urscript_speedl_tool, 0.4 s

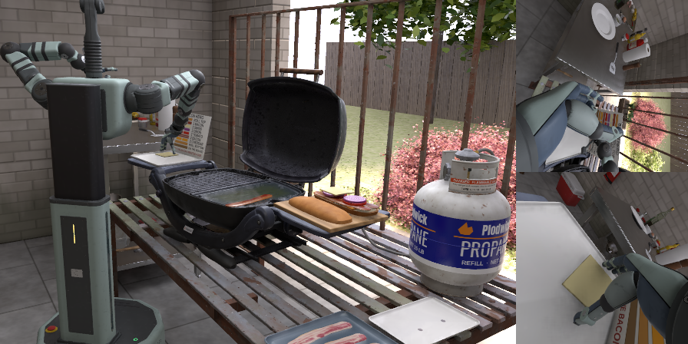R -447 488 2420, -2 100 1, -71 -2 70, 81, tips 13 -15 101, 18 90 104, 3 94 103, -10 94 99. L -682 114 2352, 84 -1 55, 34 -77 -54, 39, tips 12 -4 104, 13 -74 105, 6 -37 62, -8 -34 55. Base. Camera 772, 1 24 97, 100 -2 0

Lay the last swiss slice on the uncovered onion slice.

speedl(in_tool([0.000, 0.016, 0.019, 0.00, 0.00, 0.00]), a=5) # right
rq_move(0) # right
set_thumb([0.000, 0.000, 0.000]) # right
set_index([0.000, 0.000, 0.000]) # right
set_middle([0.000, 0.000, 0.000]) # right
set_ring([0.000, 0.000, 0.000]) # right
speedl(in_tool([0.000, 0.000, 0.000, 0.00, 0.00, 0.00]), a=5) # left
rq_move(131) # left
set_thumb([0.000, 0.000, 0.000]) # left
set_index([0.000, 0.000, 0.000]) # left
set_middle([0.000, 0.000, 0.000]) # left
set_ring([0.000, 0.000, 0.000]) # left
set_base([0.000, 0.000, 0.000])
